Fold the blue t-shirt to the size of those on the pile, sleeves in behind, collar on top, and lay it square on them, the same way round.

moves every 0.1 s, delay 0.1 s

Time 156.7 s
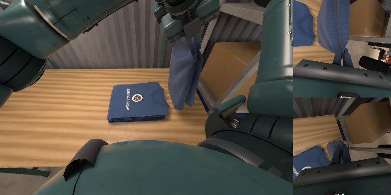C548 R533536385555578530583446489007e564497325 L537535333555578530583445489008e443519287 E474549

hold
hold
hold
hold
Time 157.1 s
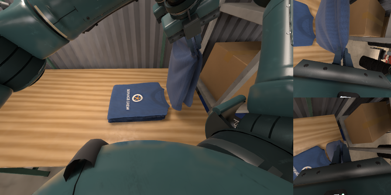C548 R533536385555578530583446489007e564497325 L537535333555578530583445489008e443519287 E474549

hold
hold
hold
hold
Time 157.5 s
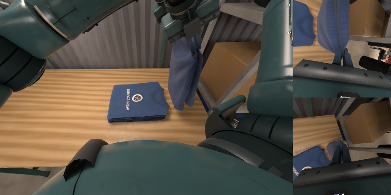C548 R533536385555578530583446489007e564497325 L537535333555578530583445489008e443519287 E474549

hold
hold
hold
hold
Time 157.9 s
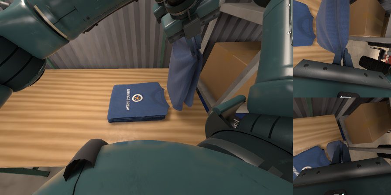C548 R533536385555578530583446489007e564497325 L537535333555578530583445489008e443519287 E474549

hold
hold
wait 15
R499506500 L499506500
R497513501 L497513501
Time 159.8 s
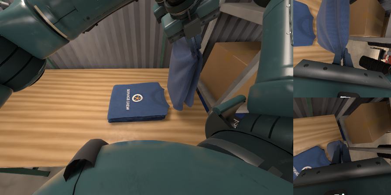C548 R533536385555578530583446489007e564497325 L537535333555578530583445489008e442520287 E474549

R495518502 L495517502
R494519501 L494518502
R492520500 L492520501
R490520501 L490521501
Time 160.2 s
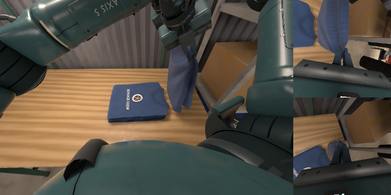C548 R531543386555578530583446489007e563500327 L535543333555578530583445489008e439524288 E474549

R487521501 L487521501
R484521500 L483521500
R479521499 L479521498
R475520498 L475520497
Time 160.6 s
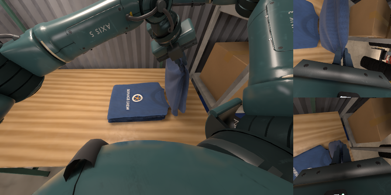C548 R525552386555578530583446489007e558503330 L529552333555578530583445489008e431530288 E474549

R473519497 L473520498499500501500
R473519497500500501500 L473520498
R474519498500500502500 L474519497500499502500
R474518498500499502500 L474518497500499502500
